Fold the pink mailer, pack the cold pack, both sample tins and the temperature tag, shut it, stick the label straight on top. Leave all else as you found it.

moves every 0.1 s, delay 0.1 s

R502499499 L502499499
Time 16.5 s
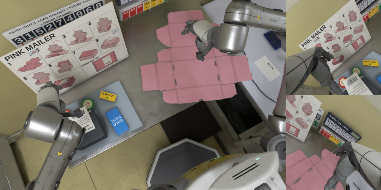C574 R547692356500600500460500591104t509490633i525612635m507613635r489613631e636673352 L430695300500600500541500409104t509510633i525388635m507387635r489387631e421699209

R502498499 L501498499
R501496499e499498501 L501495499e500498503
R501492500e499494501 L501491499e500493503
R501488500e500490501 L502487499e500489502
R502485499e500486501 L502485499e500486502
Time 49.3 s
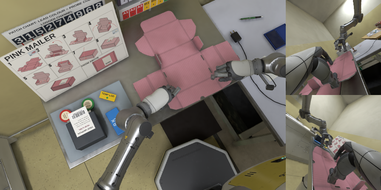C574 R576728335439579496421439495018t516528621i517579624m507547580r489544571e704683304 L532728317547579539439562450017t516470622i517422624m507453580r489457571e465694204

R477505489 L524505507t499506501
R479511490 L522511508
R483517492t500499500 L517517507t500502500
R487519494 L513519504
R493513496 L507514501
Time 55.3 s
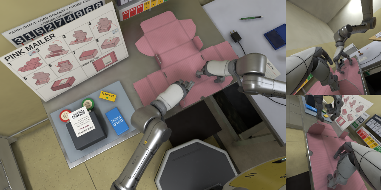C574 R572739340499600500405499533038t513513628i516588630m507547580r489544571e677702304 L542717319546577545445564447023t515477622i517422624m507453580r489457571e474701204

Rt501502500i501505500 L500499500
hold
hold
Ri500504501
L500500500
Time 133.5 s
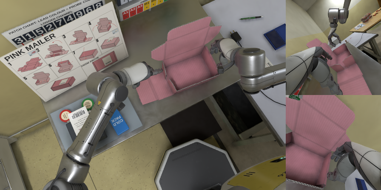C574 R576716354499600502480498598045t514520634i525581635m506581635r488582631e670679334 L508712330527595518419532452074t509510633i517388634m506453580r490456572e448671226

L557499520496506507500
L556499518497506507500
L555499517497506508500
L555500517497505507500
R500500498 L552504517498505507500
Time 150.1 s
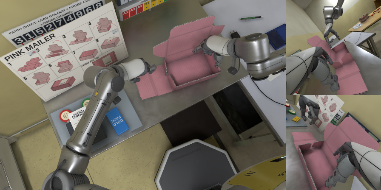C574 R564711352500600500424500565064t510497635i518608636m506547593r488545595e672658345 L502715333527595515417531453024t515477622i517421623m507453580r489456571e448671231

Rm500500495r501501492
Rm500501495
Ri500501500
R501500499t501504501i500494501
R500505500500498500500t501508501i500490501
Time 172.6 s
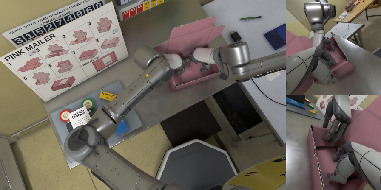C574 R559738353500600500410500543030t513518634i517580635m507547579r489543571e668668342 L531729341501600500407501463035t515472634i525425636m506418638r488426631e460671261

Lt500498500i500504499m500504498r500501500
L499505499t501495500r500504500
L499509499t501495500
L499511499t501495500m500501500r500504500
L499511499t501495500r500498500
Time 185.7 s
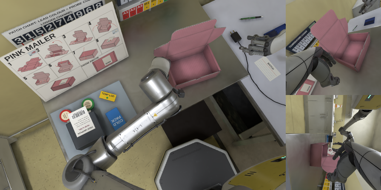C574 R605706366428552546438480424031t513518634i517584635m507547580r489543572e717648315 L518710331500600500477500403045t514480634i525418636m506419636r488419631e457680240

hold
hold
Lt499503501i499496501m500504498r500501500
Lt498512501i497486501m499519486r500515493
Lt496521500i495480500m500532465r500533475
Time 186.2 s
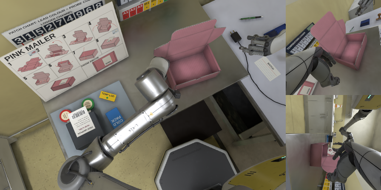C574 R605706366428552546438480424031t513518634i517584635m507547580r489543572e717648315 L517710331500600500473500404046t513481635i525417636m506420635r488419631e455679239

Lt496524498i494476497m501526455r500534454
Lt497519497i494483497m502512463r501519452
Li497491498m501502485r501505469
Lm500501493r501499489
Lt500501500r500500495
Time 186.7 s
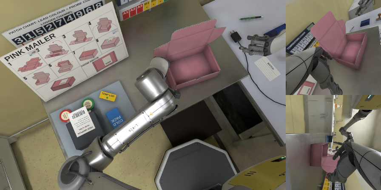C574 R605706366428552546438480424031t513518634i517584635m507547580r489543572e717648315 L517710331500600500473500404073t509509633i516388634m507453584r489457576e455679239

hold
Lm500500499
hold
hold
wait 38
L484500485500508500500t501495501i500507501
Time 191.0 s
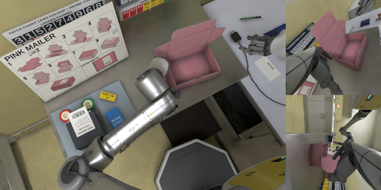C574 R605706366428552546438480424031t513518634i517584635m507547580r489543572e717648315 L517710331500600500473500404073t509510633i517388634m507453581r489457571e455679239

L469500471500515500500t501492501i499510501
L460500464501518499500t502490501i500512501
L460500463501518499500t502490500i500506500
L461500464500519499500t501491500i500506500
L462500465500519499500t501497500i500505500
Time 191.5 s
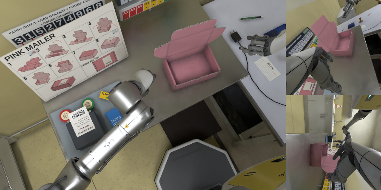C574 R604706366428552546438480424031t513518634i517584635m507547580r489543572e717648315 L502710316500600501449501414054t511497634i516401635m507453581r489457571e444665222

L462500466500518499500i500501500
L461500466500518500500t500494500i500506500m500500499
L460500465499519500500t500499500i500501500
L462503466499518499500i500502500
L469513471500515499500t500501500i500498500
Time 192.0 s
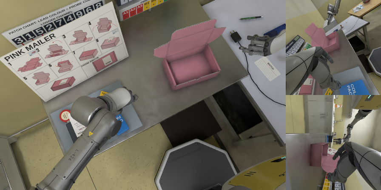C574 R604706366428552546438480424031t513518634i517584635m507547580r489543572e717648315 L482711299501600501423501436046t512493634i516407635m507453580r489457571e437639205

L477526478500511500500
L487536488499506500500
L495538495499503500500
L500526498
hold
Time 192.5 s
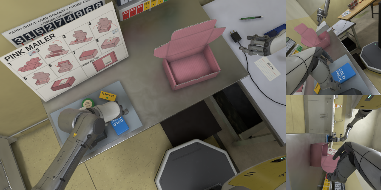C574 R604706366428552546438480424031t513518634i517584635m507547580r489543572e717648315 L474726292502600501415502447047t511493634i516406635m507453580r489457571e437640202

hold
hold
hold
hold
R500499499
hold
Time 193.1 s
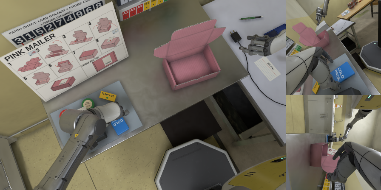C574 R604706366428552546438480424031t513518634i517584635m507547580r489543572e717648315 L474727292501600500415501447047t511493634i516406635m507453580r489457571e437642202

L501499500
hold
hold
hold
L500509499
L500518499
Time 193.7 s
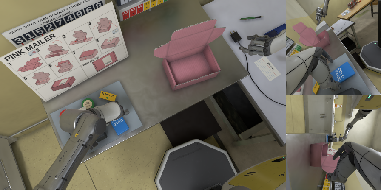C574 R604706366428552546438480424031t513518634i517584635m507547580r489543572e717648315 L474727292501600500415501447047t511493634i516406635m507453580r489457571e437642202

L500519498
L500514499e501507505
L500511499
L500510499
L501506499
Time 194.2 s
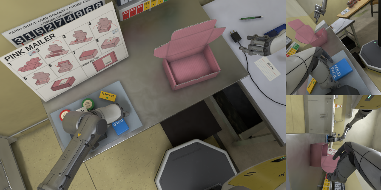C574 R604706366428552546438480424031t513518634i517584635m507547580r489543572e717648315 L474735292501600500415501447047t511493634i516406635m507453580r489457571e438646204

hold
L500500499
hold
Li500502500
Lt501497500i500505500
Li500505500
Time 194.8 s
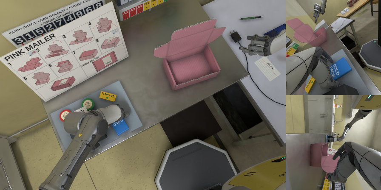C574 R604706366428552546438480424031t513518634i517584635m507547580r489543572e717648315 L474737292501600500415501447047t511493634i516406635m507453580r489457571e438647204

Li500505500
Lt501496500i500505500
Li500505500
Li500505500
Li500501500
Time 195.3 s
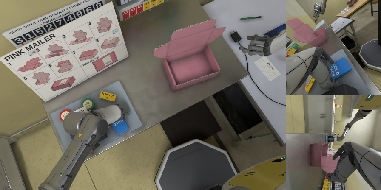C574 R604706366428552546438480424031t513518634i517584635m507547580r489543572e717648315 L474737292501600500415501447042t512492634i516414635m507453580r489457571e438647204

Lt501496500i500499500
Li500499500
hold
Lt501496500
hold
hold
Lt501496500
hold
hold
Lt501496500
hold
hold
Lt501496500
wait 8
Lt500498500i500504500
Lt500490500i501511499m500500498r500500498
Lt501482498i502518497m500500496r500500497
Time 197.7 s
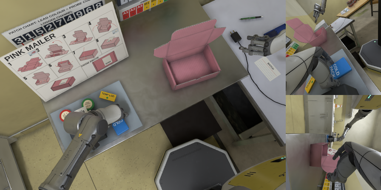C574 R604706366428552546438480424031t513518634i517584635m507547580r489543572e717648315 L474737292501600500415501447037t512487634i516415635m507453580r489457571e438647204

Lt501479497i502518496r500500497
L501497499t502477497i502518497m500500497r500500497
L501490499t502478497m500500497r500500497
L500474500t501478497m500500497r500499497
L500460500t501480497i501520496m500500497r500499497
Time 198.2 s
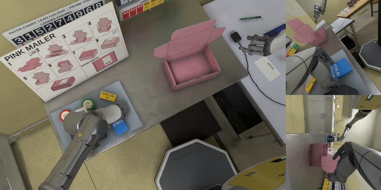C574 R604706366428552546438480424031t513518634i517584635m507547580r489543572e717648315 L474736292501600500415501447033t513485634i517418635m507453575r489456566e438646204

L503453502t501480497m500500497r500499497
L508455506500501500500t501480497m500500497r500499497
L520465519499503500500t501480497m500500497r500499497
L530479531499504500500t501480497m500499498r500499498
L538490539500505499500t501480497m500499498r500499499
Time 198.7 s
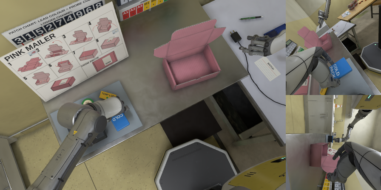C574 R604706366428552546438480424031t513518634i517584635m507547580r489543572e717648315 L477715295500600501414501448033t513485634i516418635m507453570r489455561e436636204

L539495540500506500500t501480497m500499499
L541496540500506500500t501480497m500499499
L541496539501506500500t501480497
L541496539501505500500t501480497e514520554
L542497538501505500500t501480497e517517554
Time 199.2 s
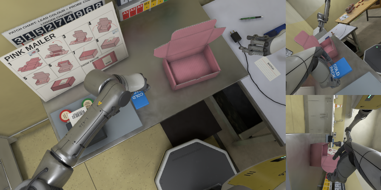C574 R604706366428552546438480424031t513518634i517584635m507547580r489543572e717648315 L497712316501600499410500457034t513485634i516418635m507451568r489454560e439650228

L544499535501504500500t501480497
L547501531501503500500t501480497
L549502526501502500500t501480497
L551503523501502500500t501480497
L551504522t501480497
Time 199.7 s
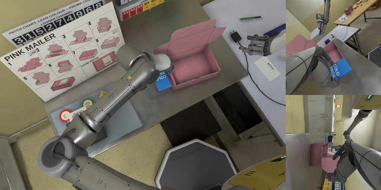C574 R604706366428552546438480424031t513518634i517584635m507547580r489543572e717648315 L521713334501600499407500464034t513485634i516418635m507451568r489454560e450659254

L551504522501501500500t501480497
L551504522501501500500t501480497
L551504522501501500500t501480497i503520496
L551504522501501500500t501480497
L548504520501501500500t500480497
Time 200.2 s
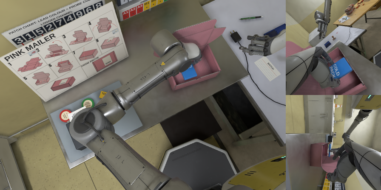C574 R605706366428552546438480424031t513518634i517584635m507547580r489543572e717648315 L547715347500600499406500466034t513485634i516418635m507451568r489454560e467666274

L531502512t500480497
Lt500480497
Lt500480497
L497499498501500499500t500480497
Lt500480497
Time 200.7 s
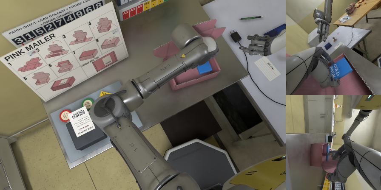C574 R605706366428552546438480424031t513518634i517584635m507547580r489543572e717648315 L561716353500600499406499467034t513485634i517418636m507451568r489454560e477668283

L500499499t500480497
L500502499t500480497
L498518501t500480497
L497535502t500480497
L498545501t501480497
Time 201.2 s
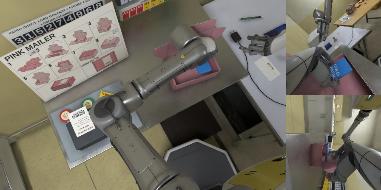C574 R605706366428552546438480424031t513518634i517584635m507547580r489543572e717648315 L561719353500600500405500467034t513485634i517418636m507451568r489454560e477669282

L499544500t501480497
L499531499501499500500t501480497
L500517498t501480497
Lt501480497
Lt501480497
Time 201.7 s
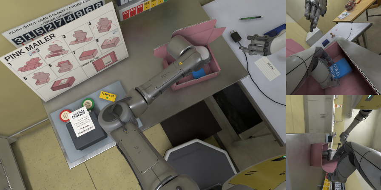C574 R605706366428552546438480424031t513518634i517584635m507547580r489543572e717648315 L560738354500600499406500467034t513485634i517418636m507451568r489454560e482677279

Lt501480497
Lt501480497
Lt501480497
Lt501480497
L499499498t501480497
Lt501480497
Lt501480497
L499499499t501480497
Lt501480497
Lt501480497
Lt500490499i500510499
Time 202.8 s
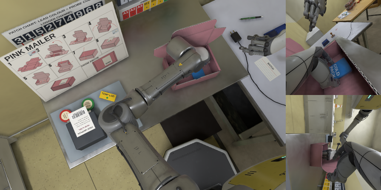C574 R605706366428552546438480424031t513518634i517584635m507547580r489543572e717648315 L560738354500600500406500467034t513485634i517418636m507451568r489454560e482678279

Lt500499500i500501500
L499497498t500501500i500499500
L500496498
L500484499t500501500i500499500
L500463499
L497448498t499504500i500495500m500501502r500501502
L492444495500499500500t499506500i500491500m500501506r500502505
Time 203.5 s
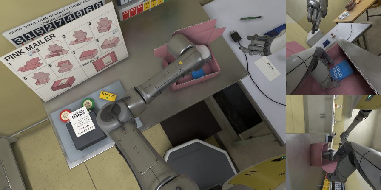C574 R605706366428552546438480424031t513518634i517584635m507547580r489543572e717648315 L560731354500600500406500466037t512487634i517416636m507451568r489454560e480675280

L480454490500497500500t499504500m500501506r500501506
L464470483500494500500t500501500m500500507r500501506e468483482
L452486477500492501500i499499500m500500506r500501505
L447494475500492501500m500500505r500501504
L447497475501492501500
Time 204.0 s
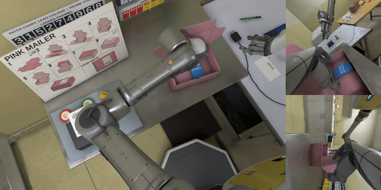C574 R605706366428552546438480424031t513518634i517584635m507547580r489543572e717648315 L547712348499600501409500459045t512491634i517407636m507453577r489456569e466665273

L447497475501491500500m500500502
L448497475500491501500
L447497476500491501500
L447498477500492501500
L447499477501492501500
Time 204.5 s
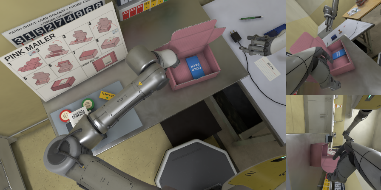C574 R605706366428552546438480424031t513518634i517584635m507547580r489543572e717648315 L520710336498600503416500446045t512491634i516407636m507453580r489456571e449661250

L447499478501492501500
L447500478501492501500
L447500478501492501500
L446500478501492501500
L447500479500492501500
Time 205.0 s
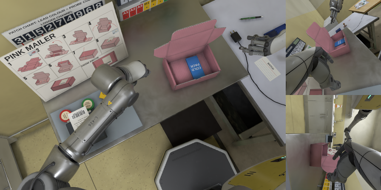C574 R604706366428552546438480424031t513518634i517584635m507547580r489543572e717648315 L492710325496600505425500434045t512491634i516407636m507453580r489456571e440652227

L447500479500491501500
L447500479501491501500
L447500478501492501500
L447500479501492501500
L447500479501492501500
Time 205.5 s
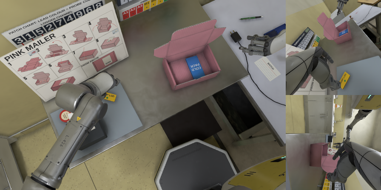C574 R604706366428552546438480424031t513518634i517584635m507547580r489543572e717648315 L465710314494600505435500424045t512491634i516407636m507453580r489456571e436640210

L447500479501492502500
L448500479501492502500
L448500478501492501500
L447500478501492501500e501487489
L452506481500492501500e501494493
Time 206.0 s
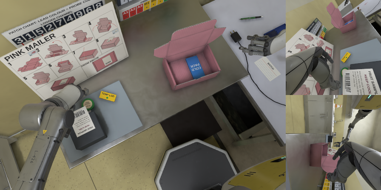C574 R604706366428552546438480424031t513518634i517584635m507547580r489543572e717648315 L437711304492599507447501415045t512491634i516407636m507453580r489456571e437631199

L460518484500493501500
L474531489500496501500
L488540494500498501500
L498535498
L501518499
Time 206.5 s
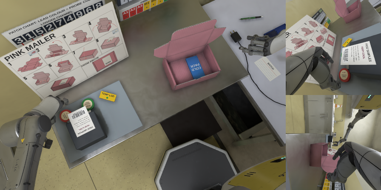C574 R604706366428552546438480424031t513518634i517584635m507547580r489543572e717648315 L420722297491599506455502411045t512491634i516407636m507453580r489456571e437636198

L502504499
hold
hold
hold
hold
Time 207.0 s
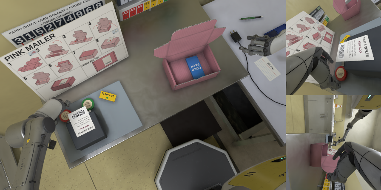C574 R604706366428552546438480424031t513518634i517584635m507547580r489543572e717648315 L420727297490599506456501410045t512491634i516407636m507453580r489456571e438639198

hold
hold
L502498499
hold
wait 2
L501509499
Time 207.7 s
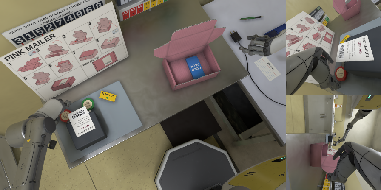C574 R604706366428552546438480424031t513518634i517584635m507547580r489543572e717648315 L420727297490599506456501410045t512491634i516407636m507453580r489456571e438639198

L502518499
L502519499
L501514500
L500511500
L501510499
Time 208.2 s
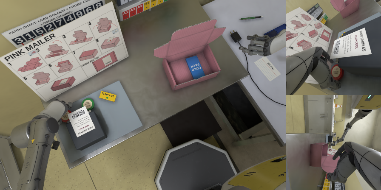C574 R604706366428552546438480424031t513518634i517584635m507547580r489543572e717648315 L420735297490599506456501410045t512491634i516407636m507453580r489456571e438644199

L501506499
hold
hold
Lt500493500i501508500m500500498r500500499
Lt500485499i501516499m500500496r500500497
Lt501480498i502520498
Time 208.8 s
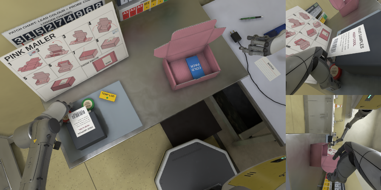C574 R604706366428552546438480424031t513518634i517584635m507547580r489543572e717648315 L420737297490599506456501410044t512491634i516408636m507453580r489456571e439646200

Lt501479497i502520497m500500497r500500497
L501498499t501480497i501518497m500500497r500500497
L501494499t501480497m500500497r500500497
L499483502t501480496i502519496m500500497r500499497e497490503
L497468507t501480496m500500497r500499497e496482503
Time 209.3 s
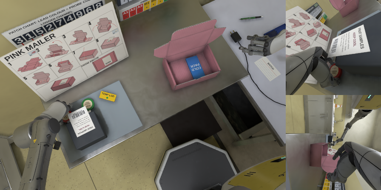C574 R604706366428552546438480424031t513518634i517584635m507547580r489543572e717648315 L420736297490599506456501410030t513482634i516419635m507453574r489456565e439646200

L496456512t501481496m500500497r500499497e495479506
L497453513t501481497m500500497r500499497e496479505
L508458515500502500500t501481497m500500497e497482505
L525468516500506500500t501481496m500499498r500499499
L542480516500509500500t501480496m500499498r500499499
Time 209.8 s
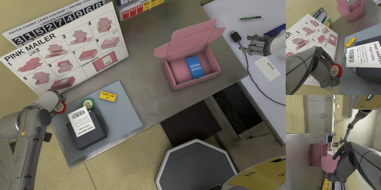C574 R604706366428552546438480424031t513518634i517584635m507547580r489543572e717648315 L420717303490599506455501411030t513482634i517419635m507452569r489455561e437635201

L551490515500510500500t501480496
L555497514500510500500t501480496
L556499514500511499500t501480496
L556499514500511499500t501480496
L556498514500511500500t501480496
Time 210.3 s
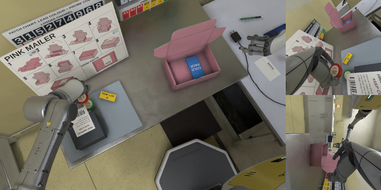C574 R604706366428552546438480424031t513518634i517584635m507547580r489543572e717648315 L445712311491599508440500420030t513481634i517419635m507451567r489454560e436636205

L556499514500510500500t501480496e501515522
L556499514500510499500t501480496
L556499514500511499500t501480496
L556499513500511500500t501480496
L556498513501511500500t501480496
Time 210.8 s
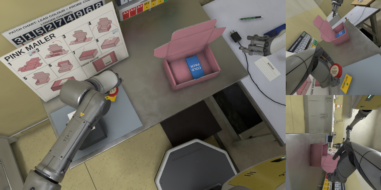C574 R604706366428552546438480424031t513518634i517584635m507547580r489543572e717648315 L473712319492599509426500433030t513481634i517419635m507451567r489454560e437644216

L555498513501511500500t501480496
L555499514500510499500t501480496
L555499515500510499500t501480496
L554500517500509500500t501480496
L553501521500508500500t501480496
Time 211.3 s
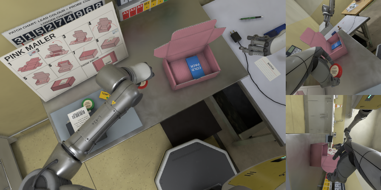C574 R604706366428552546438480424031t513518634i517584635m507547580r489543572e717648315 L502711327494599510415500448030t513481634i517419635m507451567r489454560e442655233

L551502524500506500500t501480496
L549503527500505500500t501480496
L548504528501505500500t501480496
L548503529501505499500t501480496
L548503528501504499500t501480496
